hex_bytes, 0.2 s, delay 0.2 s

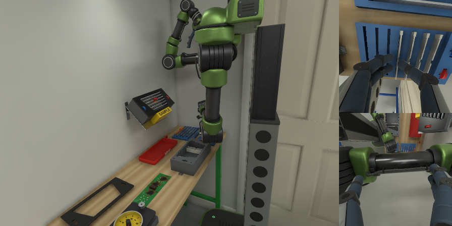R 194 -42 1223, 0 100 0, -92 0 40, 126, tips 0 -75 146, 12 74 147, -12 74 147. L 243 566 1232, 0 100 0, 50 0 86, 7, tips 0 13 146, 12 -12 147, -12 -11 146. Base. Camera 1471, -2 31 95, 100 7 0

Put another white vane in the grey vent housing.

8047FE7FF8008008000008008008008008008008008008007FB8028028077FD7FFF22800800800800800800800800800800800800
